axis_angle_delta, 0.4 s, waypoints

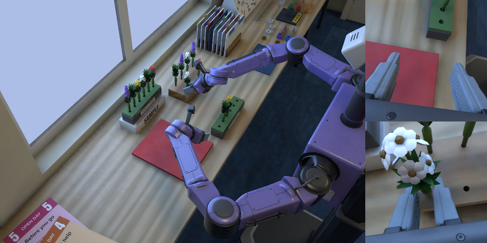R 727 -86 74, 70 5 -71, 7 -100 0, 22. L 516 158 147, 5 -69 -72, -100 -7 0, 68. Base. Camera 75 909 1225, 37 -54 -76, -82 -57 1

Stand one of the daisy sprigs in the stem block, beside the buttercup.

right position: 0.0 -0.1 0.1; rotation: 0.07 -0.18 0.98 0.5; gripper: 0.7
left position: 0.0 0.0 0.0; rotation: -0.03 0.06 1.00 0.4
base: 0.0 0.0 0.0
